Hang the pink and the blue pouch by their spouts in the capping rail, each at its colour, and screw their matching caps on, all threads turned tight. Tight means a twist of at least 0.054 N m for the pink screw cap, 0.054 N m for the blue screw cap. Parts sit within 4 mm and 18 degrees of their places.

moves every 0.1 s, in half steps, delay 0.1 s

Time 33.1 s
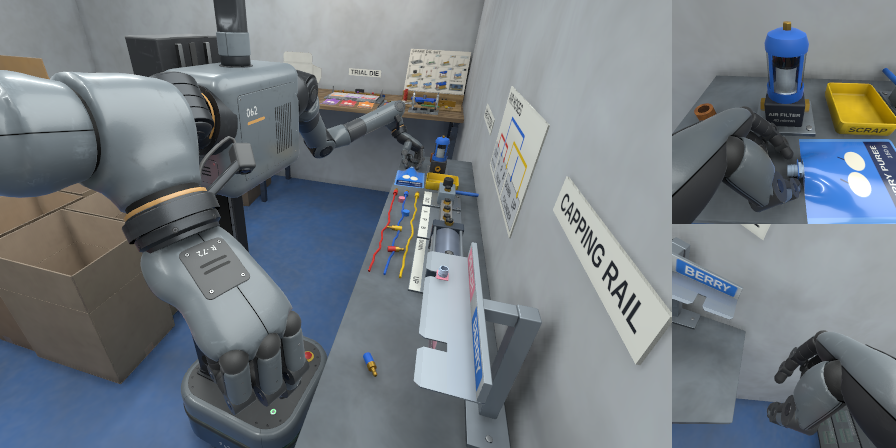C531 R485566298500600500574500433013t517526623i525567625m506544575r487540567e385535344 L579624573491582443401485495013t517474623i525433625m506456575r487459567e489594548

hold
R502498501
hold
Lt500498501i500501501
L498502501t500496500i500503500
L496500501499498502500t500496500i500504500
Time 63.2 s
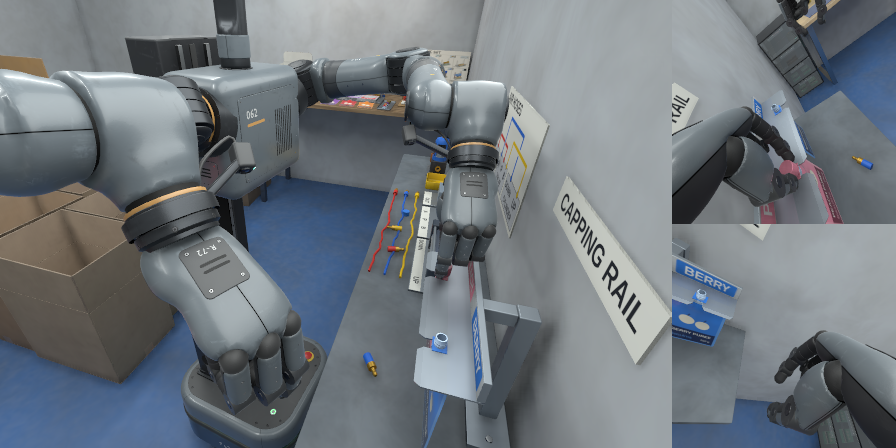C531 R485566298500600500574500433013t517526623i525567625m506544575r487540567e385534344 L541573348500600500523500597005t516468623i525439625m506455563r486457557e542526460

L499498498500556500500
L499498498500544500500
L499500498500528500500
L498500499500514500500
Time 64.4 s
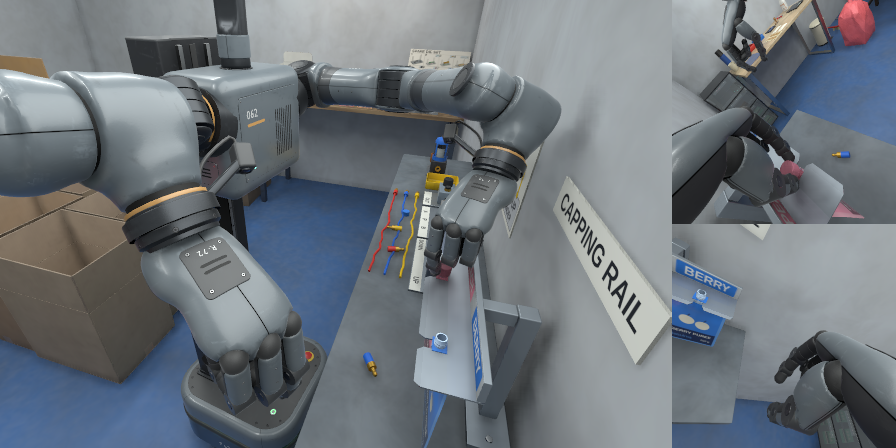C531 R485566298500600500574500433013t517526623i525567625m506544575r487540567e385534344 L541573348500600499565500576006t517469624i525439625m506455563r486457556e535532449

hold
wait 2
Le501512498
Le501522498
Lt501495499i499504499
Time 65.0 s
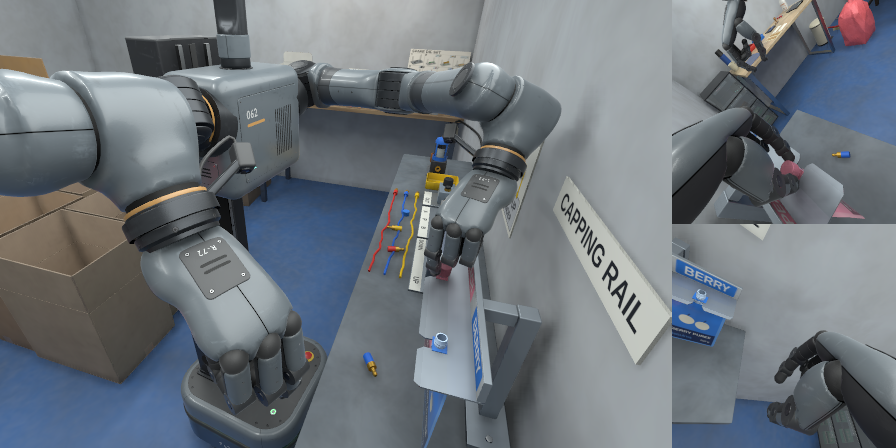C531 R485566298500600500574500433013t517526623i525567625m506544575r487540567e385534344 L541573348500600499565500576006t517469624i525439625m506455563r486457557e535533449

L499498498t500499500i500501500
L498498499502500501500t500501500i500499500
L500498500t500501500i500498500
L500496500500494500500t500502500i500498500
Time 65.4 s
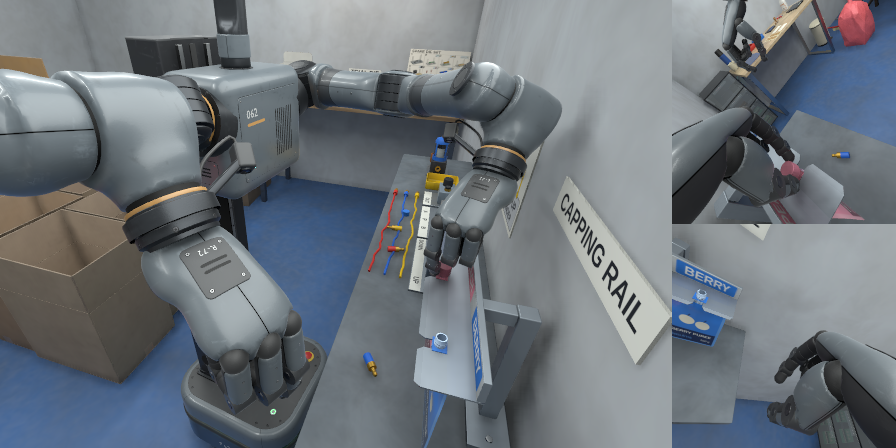C531 R485566298500600500574500433013t517526623i525567625m506544575r487540567e385534344 L541573348500600500565500576008t516471624i525438625m506455563r486457557e535535448

L500494500500484500500t500502500i500497500
L501492502500472500500t500505499i500495499m500501504r500501503
L501488504500462500500t500504499m500501507r500501505
L499488502500446500500t500502500i500497500m500502507r500501505
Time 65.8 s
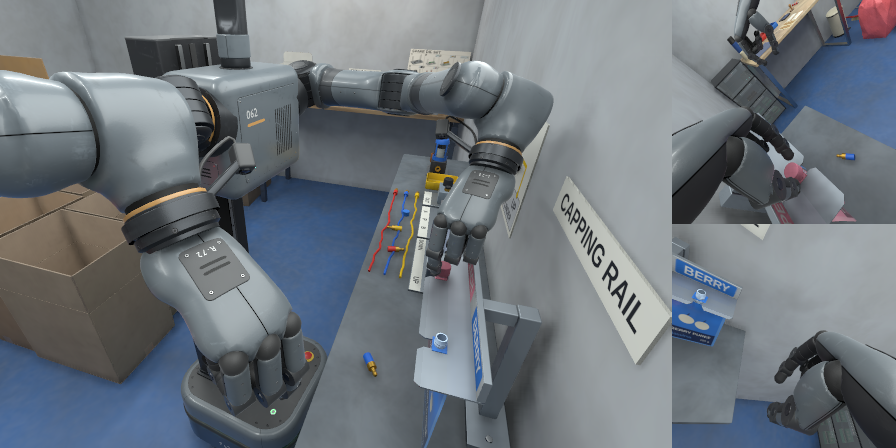C531 R485566298500600500574500433013t517526623i525567625m506544575r487540567e385534344 L541571348500600500549500587014t516475624i525433625m506456567r487458559e539534454

L499492502500426500500m500500506r500501505
L499496502500412500500t501499500m500500505r500501505
L499498504500408500500r500501504
L499500502500406500500
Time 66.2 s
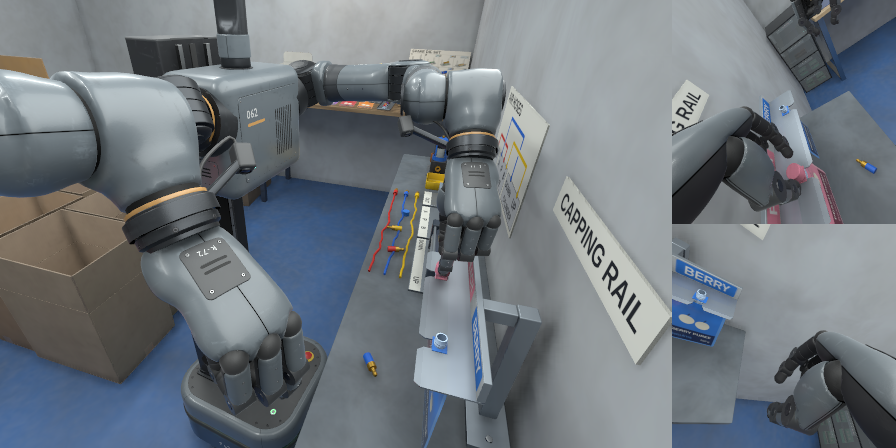C531 R485566298500600500574500433013t517526623i525567625m506544575r487540567e385534344 L541570348500600501499499600015t517475624i525432625m506457574r487459565e543530461

L499502502498402499500
L500502500498398499500
L502500501500396500500
L499498502501396498500e452482436
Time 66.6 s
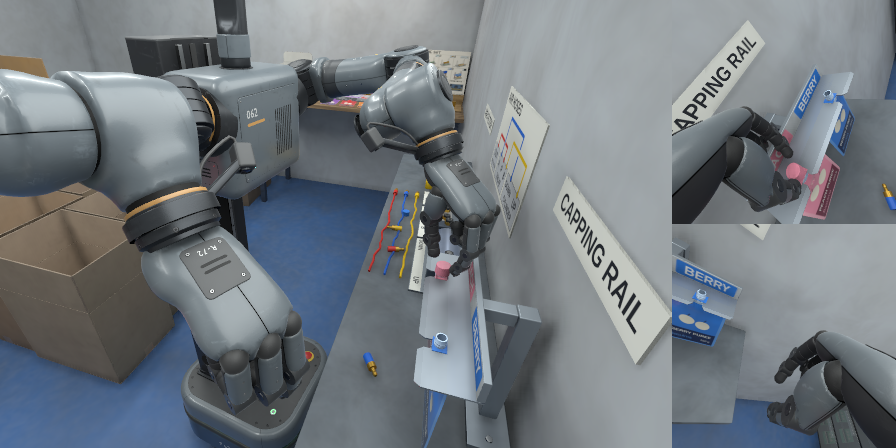C531 R485566298500600500574500433013t517526623i525567625m506544575r487540567e385534344 L541570349499600500426499567014t517475624i525432625m506457574r487460566e539523456

L498498501501396498500e437476425
L498498501501398498500
L498502501501410498500
L496508501500426500500
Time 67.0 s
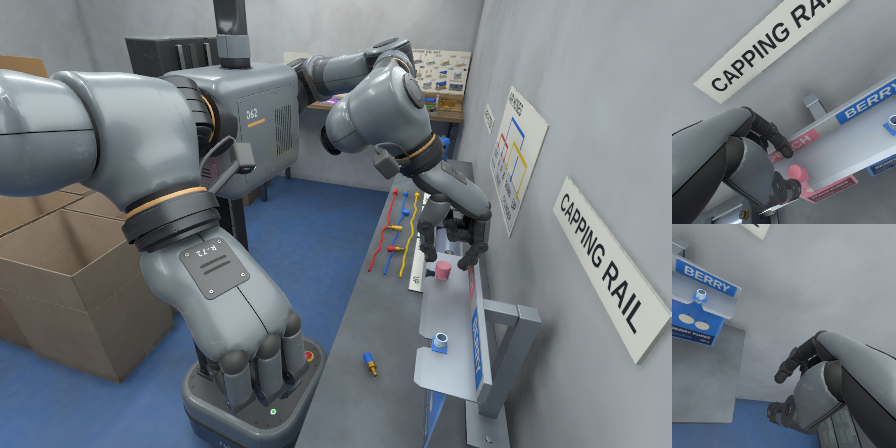C531 R485566298500600500574500433013t517526623i525567625m506544575r487540567e385534343 L541570349500600500400500508014t517475624i525432625m506457574r487460566e529520445

L498514499500452500500
L498518501502476501500e476528476
L499514504502490501500
hold
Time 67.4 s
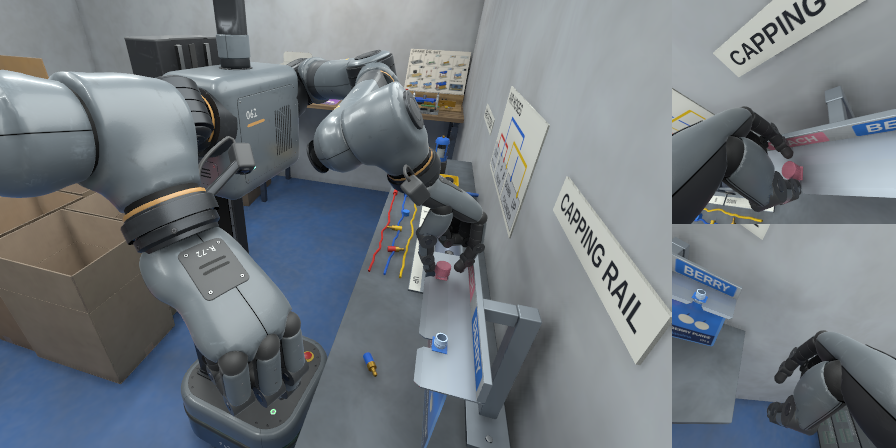C531 R485566298500600500574500433013t517526623i525567625m506544575r487540567e385534344 L540573349500600500403500477014t517475624i525432625m506457574r487460566e519525435

hold
L500500500
L500500500500500500500
Lt500498500i500503500
L501504502500504500500t500495500i500505500
L503506505498508499500i500505500
L503506505498508499500t500496500i500506500
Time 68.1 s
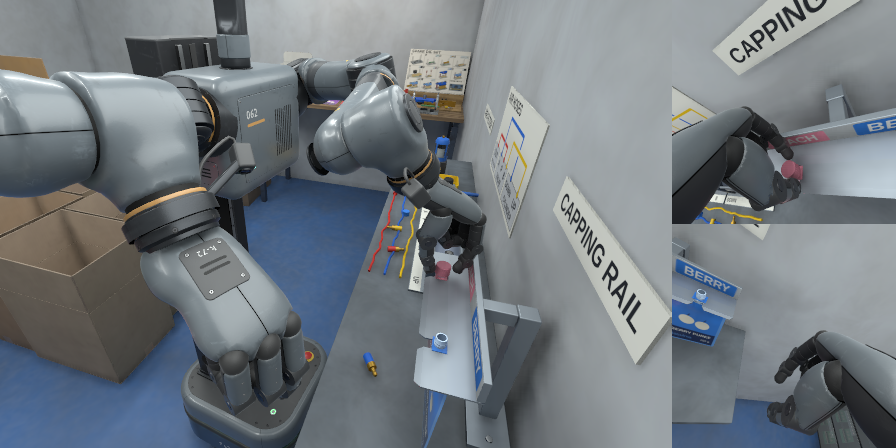C531 R485566298500600500574500433013t517526623i525567625m506544575r487540567e385534344 L541573349500600500403500477011t517473624i525435625m506457574r487460566e519526435

L503502503500510500500t500501500i500503500
L502502501500518500500t500495498i499506498
L500502500500530500500t501488497i499510496m500500497r500500497
L502502501501550502500t502482495i499514494
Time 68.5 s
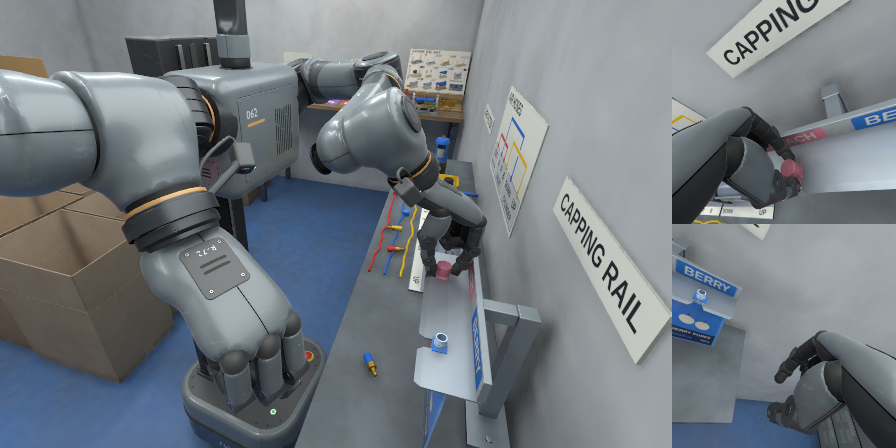C531 R485566298500600500574500433013t517526623i525567625m506544575r487540567e385534344 L541574349501600500401501487008t517472624i525439625m506457574r487460566e523526438

L504500501501568502500m500500497r500500497
L502500501499580502500i499514495m500500497r500500497
L502502501500590500500m500500497r500500497
L501502498500596500500m500500497r500500497
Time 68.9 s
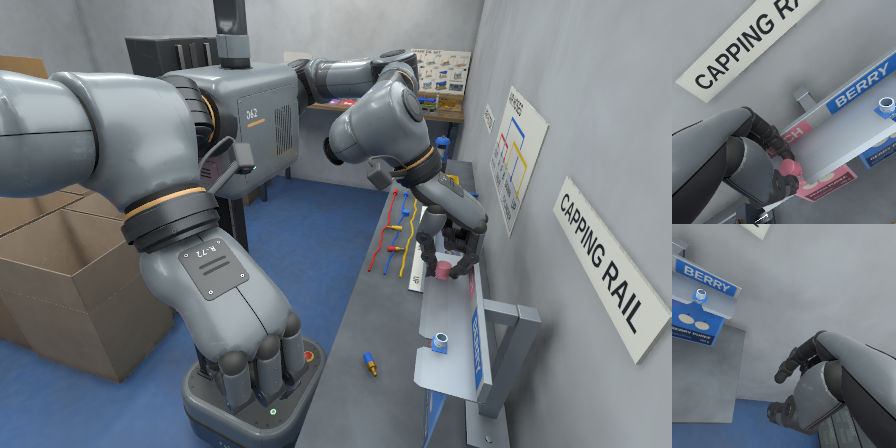C531 R485566298500600500574500433013t517526623i525567625m506544575r487540567e385534344 L541574349500600500406500533005t516469623i525439624m506457571r487460563e534526448

L501502498499600502500m500500497r500500497
L501502498499604502500
L501502498500602500500m500500497r500499498
L501500496500598500500
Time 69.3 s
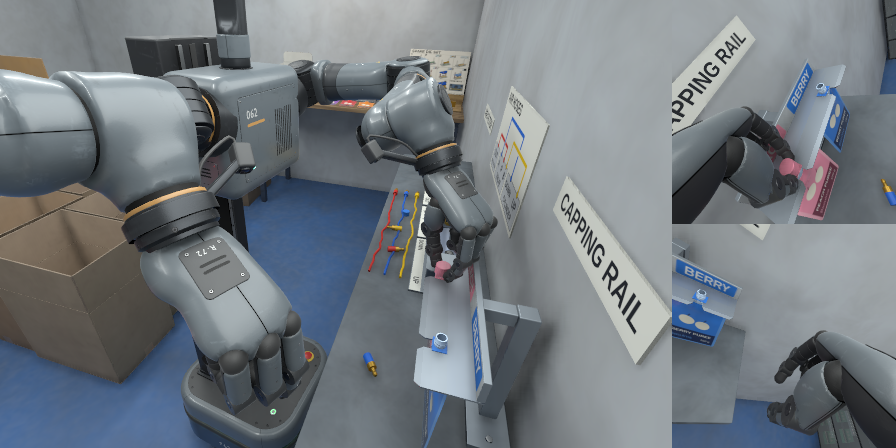C531 R485566298500600500574500433013t517526623i525567625m506544575r487540567e385534344 L542574349501600500461500592005t516469623i525439625m506456567r487460559e544531462

L501500496499592502500
L499500496499582502500t503486496i499515494m500499498r500499498
L499500496500570500500
L499500498500564500500
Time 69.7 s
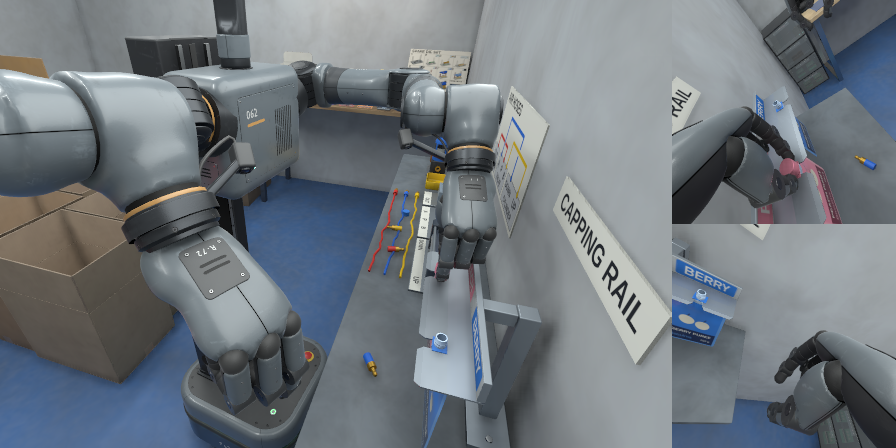C531 R485566298500600500574500433013t517526623i525567625m506544575r487540567e385534344 L542574348501600500524500597005t516469623i525439625m506456564r487458557e542536459

L499498498500560500500
L499498498500548500500
L499500498500536500500
L498500499500522500500
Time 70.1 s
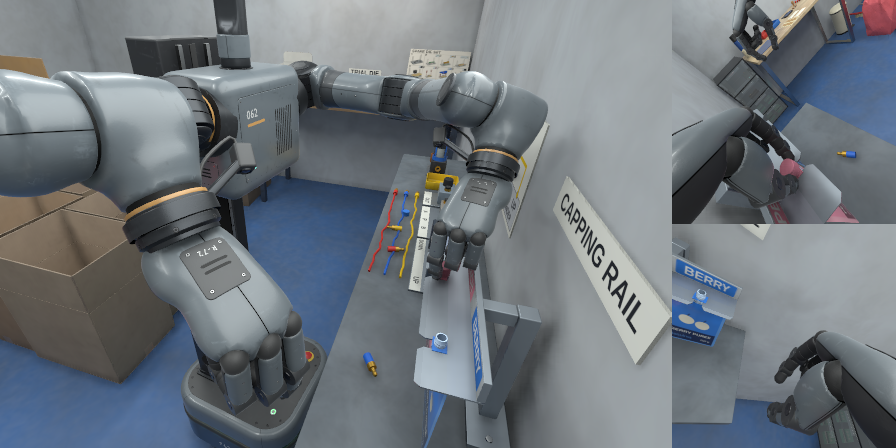C531 R485566298500600500574500433013t517526623i525567625m506544575r487540567e385534344 L541574347501600499557500582005t516469623i525439624m506455564r486458556e537537452

hold
hold
L500498500500502500500t503487496i499512496r500499500
L500498500502502501500t501495499i499505499
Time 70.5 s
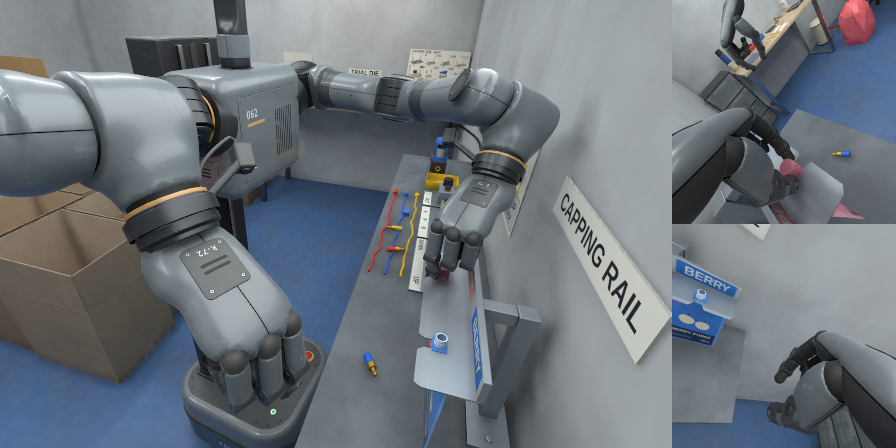C531 R485566298500600500574500433013t517526623i525567625m506544575r487540567e385534344 L541575347500600499565500576005t516469623i525439624m506455564r486458556e535537448

Lt500501500i500499500r500501500
L501498498501496498500r500501500
L500494500500486500500t500502500i500499500
L499492502500476500500t500502500i500498500
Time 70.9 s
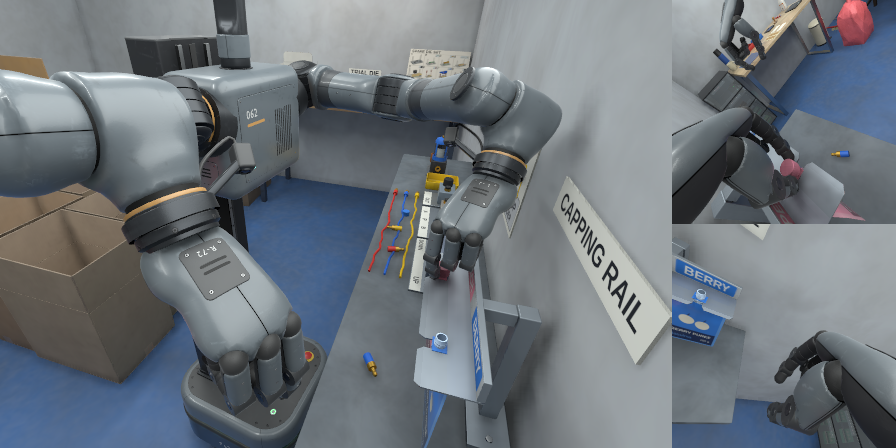C531 R485566298500600500574500433013t517526623i525567625m506544575r487540567e385534344 L541574347501600500564499577009t516472623i525438625m506455564r487458556e535537449

L501490502500466500500t500503500i500496500
L501486502500454500500
L501490504500434500500m500501504r500501504e531480549
L501494504498418499500t501501500i500498500m500501507r500502506
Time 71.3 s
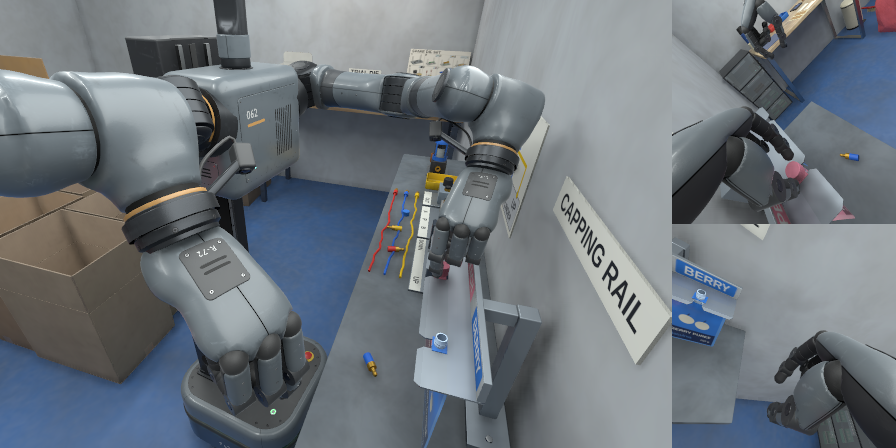C531 R485566298500600500574500433013t517526623i525567625m506544575r487540567e385534344 L541572347500600501544499590013t516474623i525434625m506455564r487458556e539536454

L500498506498410499500m500501509r500501508
L498498506499408502500m500500506
L499500504499402502500m500499504r500500504
L499500502500398500500
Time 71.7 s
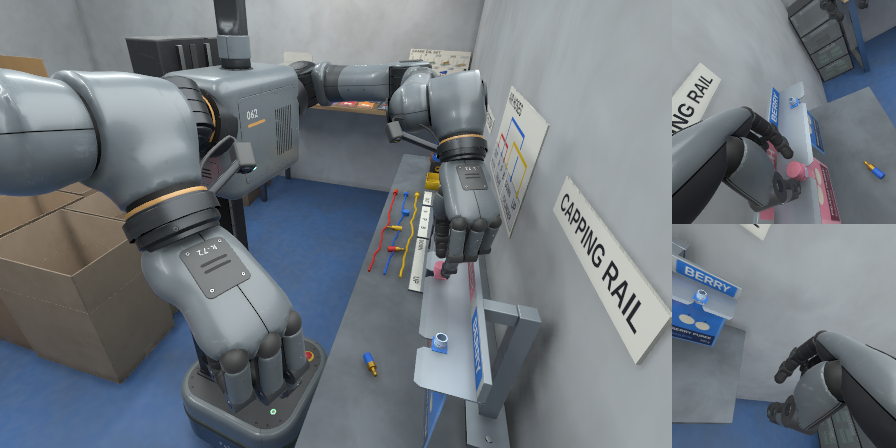C531 R485566298500600500574500433013t517526623i525567625m506544575r487540567e385535343 L542571349500600501472499596014t517475623i525433625m506457573r487460564e543528462

L499500502499398498500m500500502r500500502e473476458
L497498503499396498500
L498498501500396500500e447480432
L498498501500396500500
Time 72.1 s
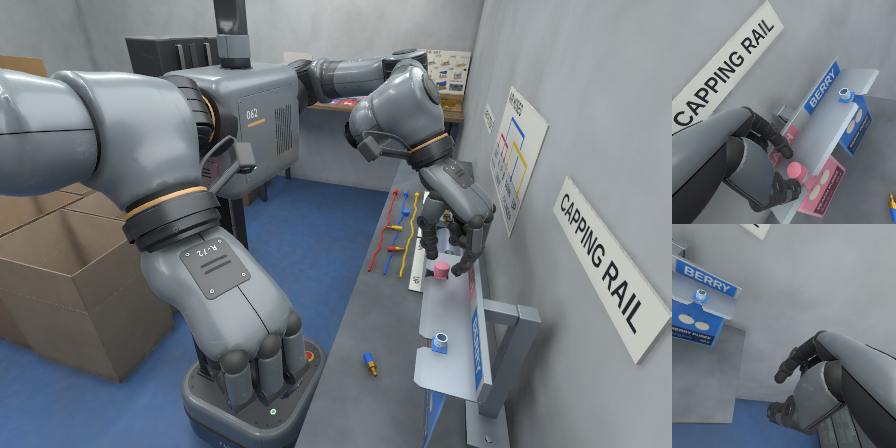C531 R485566298500600500574500433013t517526623i525567625m506544575r487540567e385534343 L541571349500600500419500558014t517475623i525433625m506456575r487460567e538525455

L496500501501406498500
L496508501501420498500
L496514501500442500500
L498518501502466501500e461504470
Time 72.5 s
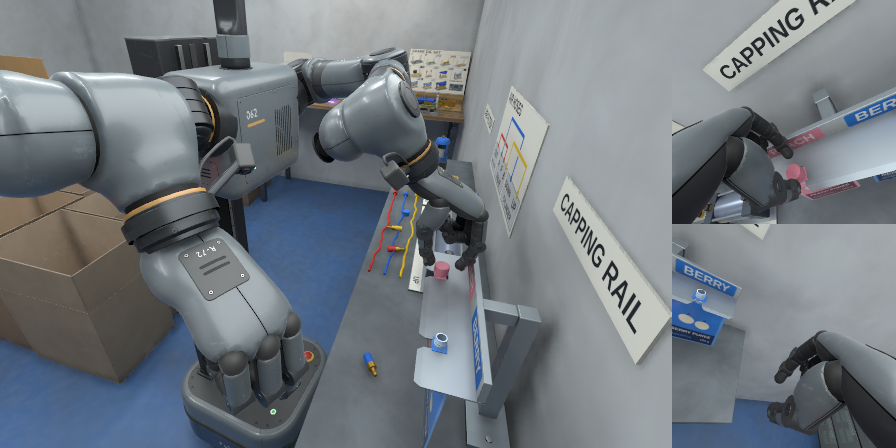C531 R485566298500600500574500433013t517526623i525567625m506544575r487540567e385534344 L541572349501600500401501488014t517475623i525433625m506457575r487460567e522526438

L499514502502484501500
hold
Li500499500
hold
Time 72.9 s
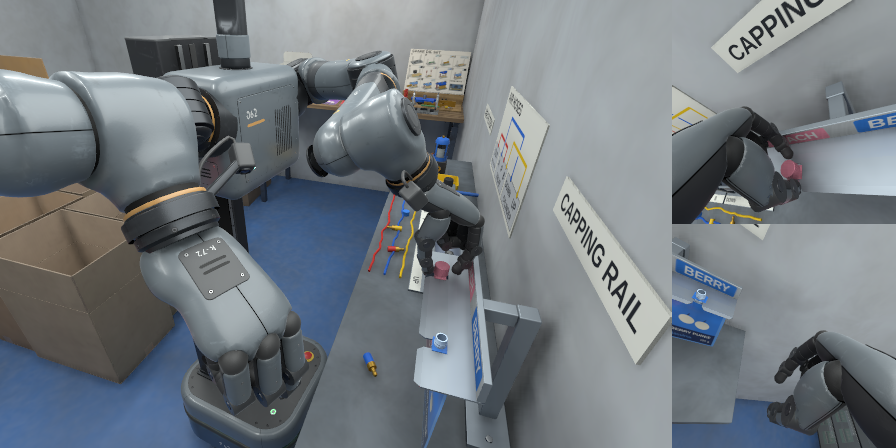C531 R485566298500600500574500433013t517526623i525567625m506544575r487540567e385534344 L540574350500600500403500477014t517475623i525433625m506457575r487460567e519526436

hold
L501500502500504500500t500495500i500503500
L501500502498508499500
L503500503498508501500i500504500
L502502501499506502500t500496500i500504500
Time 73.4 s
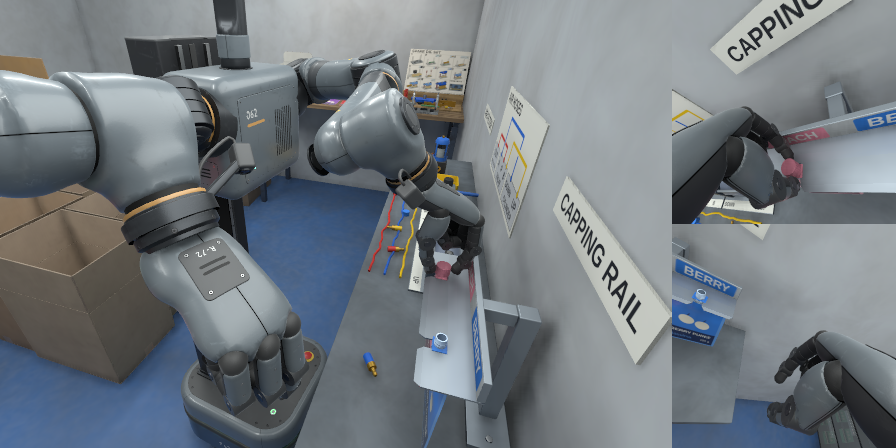C531 R485566298500600500574500433013t517526623i525567625m506544575r487540567e385534344 L541574350501600500402501481008t517471623i525435625m506457575r487460567e521526437

L500502500500514500500t500496500i500504500
L500502500500526500500t501500500i500499500
L502500501500542500500t501494498i500506498m500500499r500500499
L504502501502560501500t501488496i499512496m500500497r500500497
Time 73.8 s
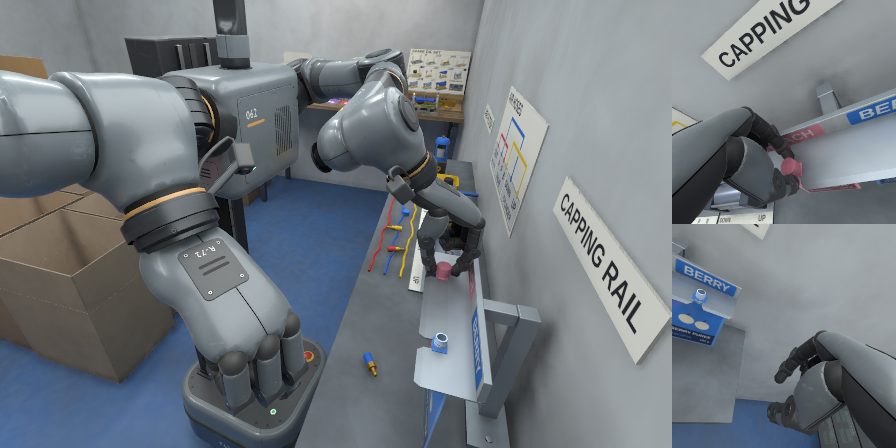C531 R485566298500600500574500433013t517526623i525567625m506544575r487540567e385534344 L541574350500600500400500500007t517470624i525437625m506457575r487460567e527525442

L504502499502578501500t501485495i499516494e553490560
L502502499499588502500m500500497r500500497
L502502499499596502500t503486496m500500497r500500497
L501500498499602502500m500500497r500500497e545512566
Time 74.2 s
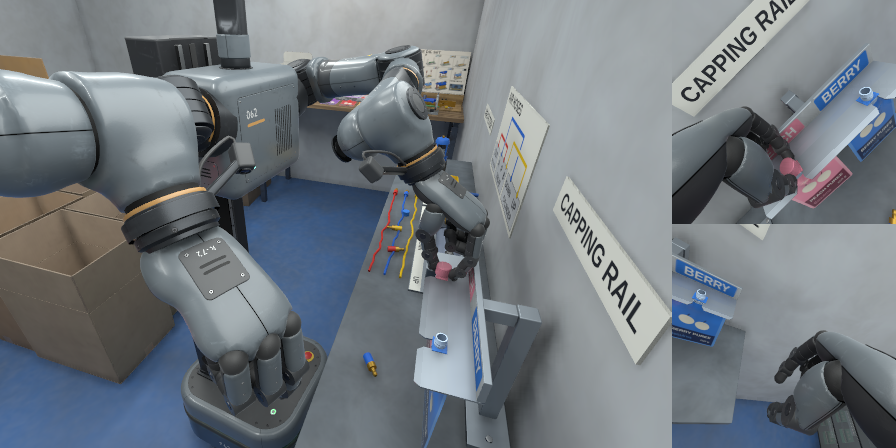C531 R485566298500600500574500433013t517526623i525567625m506544575r487540567e385534344 L542575349500600500414500552004t515468623i525438624m506456571r487460563e535524451

L501500498499606502500i499514495m500500497r500500497
L501502496499604502500m500500497r500500497
L501500496499598502500
L501500496499592502500t504485496m500500497r500499497
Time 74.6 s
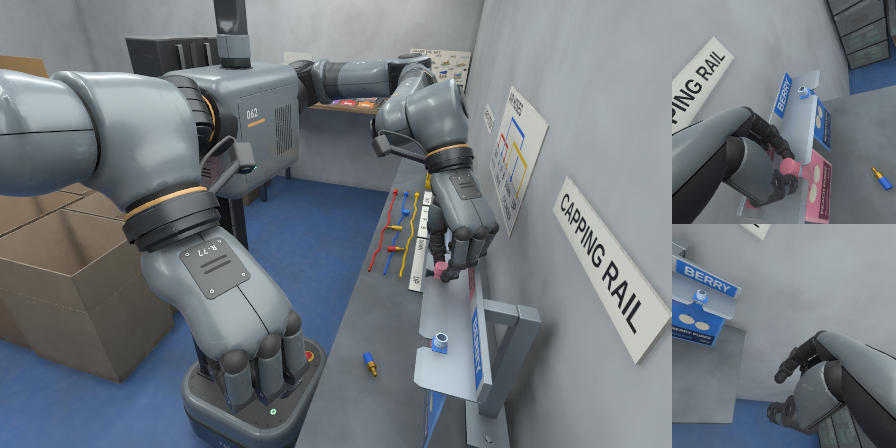C531 R485566298500600500574500433013t517526623i525567625m506544575r487540567e385534344 L542575348500600500483500599004t516468623i525438624m506456567r487459559e544529463

L499500496500584500500
L499500496500570500500
L499500498499562502500m500499498r500499499
L499498498500560500500
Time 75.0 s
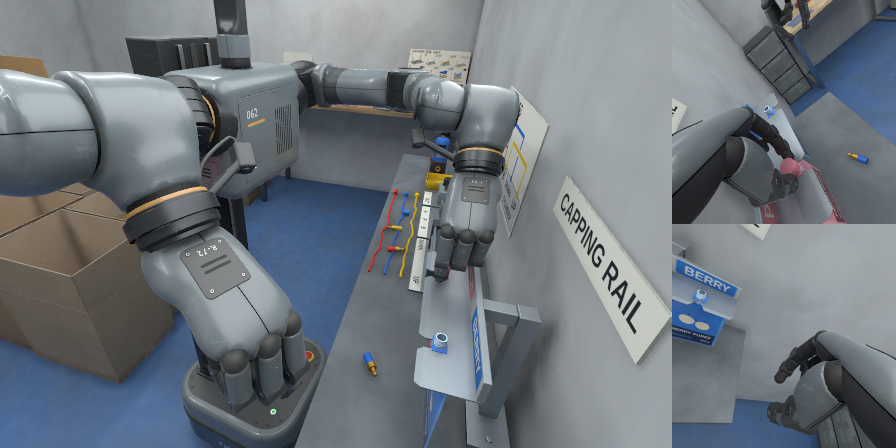C531 R485566298500600500574500433013t517526623i525567625m506544575r487540567e385534344 L542575348500600500533500595004t516468623i525439624m506456565r487458557e542534459

L499498498500552500500
L499498498500542500500
L499500498500526500500
L498500499500512500500
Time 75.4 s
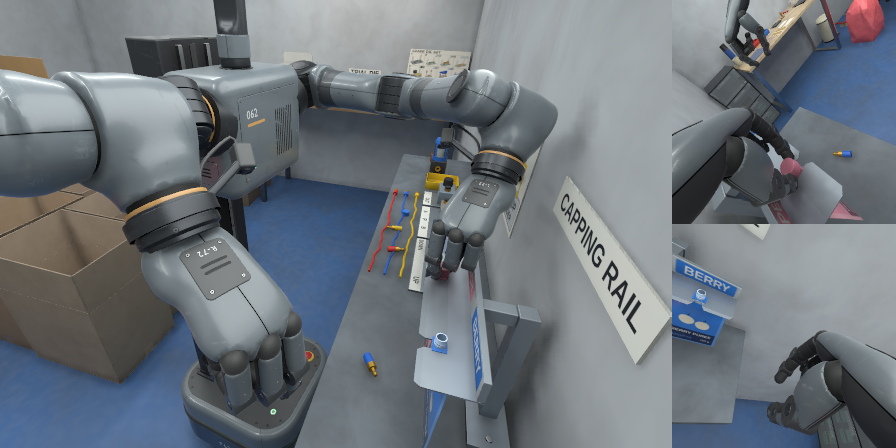C531 R485566298500600500574500433013t517526623i525567625m506544575r487540567e385534344 L541575347500600500563500577005t516468623i525439624m506455564r486458557e536536450

hold
hold
hold
hold
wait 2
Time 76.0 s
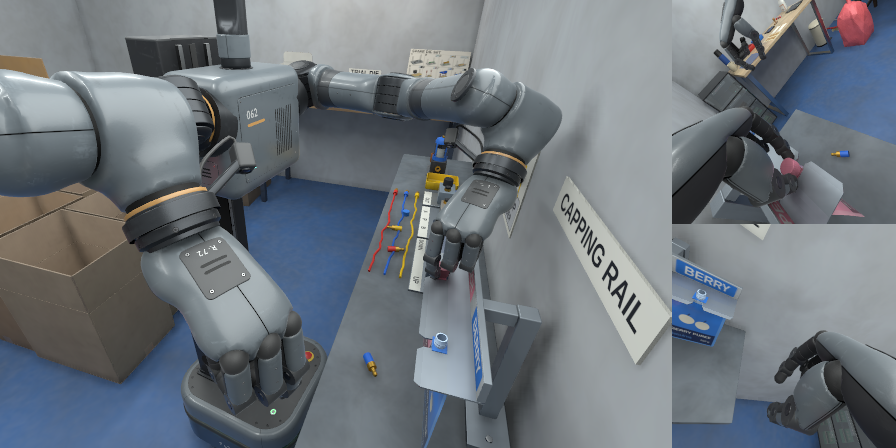C531 R485566298500600500574500433013t517526623i525567625m506544575r487540567e385534344 L541575347500600500566500575005t516468623i525439624m506455564r486458557e535536448

L500498500t502492498i499507498
L500498500501502498500t499500500i500501500
L500498500501500498500t500501500i500499500
L500498500500496500500t500502500i500499500
L502496501500488500500i500498500e510494516
